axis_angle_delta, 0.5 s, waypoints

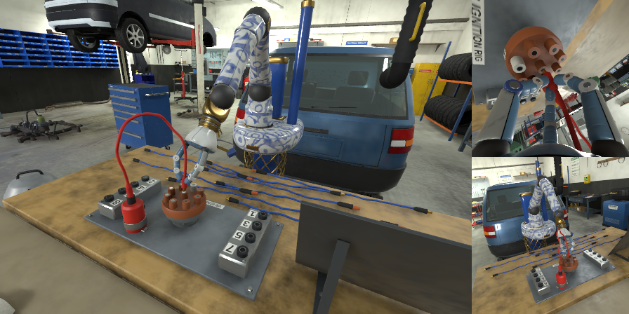R 673 5 143, 56 -14 -81, 82 -4 57, 11, tips 0 -11 145, 13 7 145, -12 7 146. Base. Camera 1089 337 432, -84 -37 -39, -42 91 3

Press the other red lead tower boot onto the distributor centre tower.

position: 0.2 -0.2 -0.7; rotation: 0.80 0.60 -0.02 0.7; gripper: 0.0; thumb: 0.0 0.5 -0.2; index: -1.8 -0.7 -1.0; middle: 2.1 -0.3 -1.1
base: 0.0 0.0 0.0
